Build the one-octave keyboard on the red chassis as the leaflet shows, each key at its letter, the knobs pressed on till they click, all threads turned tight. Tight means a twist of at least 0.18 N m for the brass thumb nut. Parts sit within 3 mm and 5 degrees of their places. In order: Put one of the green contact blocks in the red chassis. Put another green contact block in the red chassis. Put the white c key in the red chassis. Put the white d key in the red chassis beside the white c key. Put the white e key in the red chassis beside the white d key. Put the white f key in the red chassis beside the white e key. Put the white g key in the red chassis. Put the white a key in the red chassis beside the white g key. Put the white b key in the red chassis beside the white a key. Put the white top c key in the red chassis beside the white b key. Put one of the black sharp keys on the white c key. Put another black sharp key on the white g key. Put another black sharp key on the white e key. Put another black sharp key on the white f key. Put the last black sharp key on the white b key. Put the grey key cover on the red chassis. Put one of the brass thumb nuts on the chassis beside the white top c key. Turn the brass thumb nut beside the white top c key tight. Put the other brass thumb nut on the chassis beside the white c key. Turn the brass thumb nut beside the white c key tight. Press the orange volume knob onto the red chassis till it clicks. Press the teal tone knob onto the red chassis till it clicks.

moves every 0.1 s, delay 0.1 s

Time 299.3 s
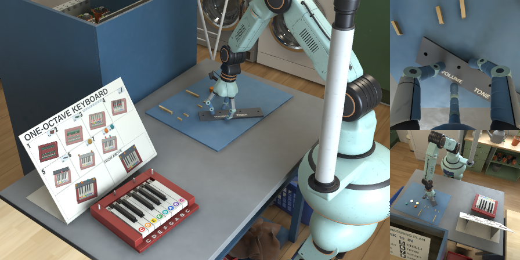C536 R527782662486599498598514513051t500473645i534516646m467515646e569648626

Rt500503499i484495496m516495496
Rt500498500i487498497m513498497
Rt500498501i486498497m514498497
Ri485497496m515498496
Rt500502500i484497496m516497496
Rt500503499i482496495m517496495
Rm518496495
hold
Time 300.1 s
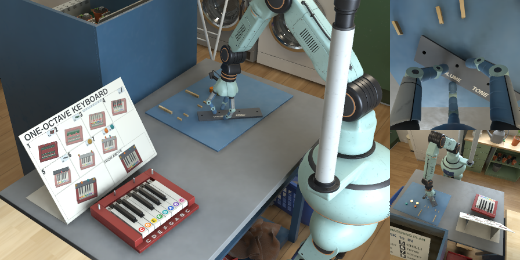C536 R527782662486599498598514513043t500479642i532512645m469511645e570648626

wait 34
R499498500501500499500
R499494500501500496500
R498487500501500492500
R498482500501500490500
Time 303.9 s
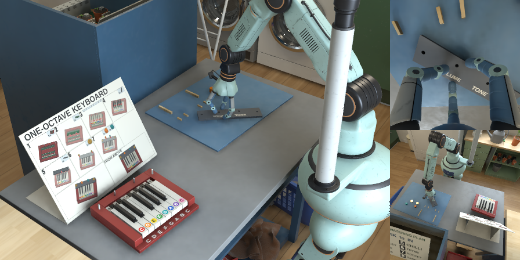C536 R527780662490600499599510513043t500479642i532512645m469511645e569647624

R498484500502500491500m518497494
R499490500502500493500
R500495500
hold
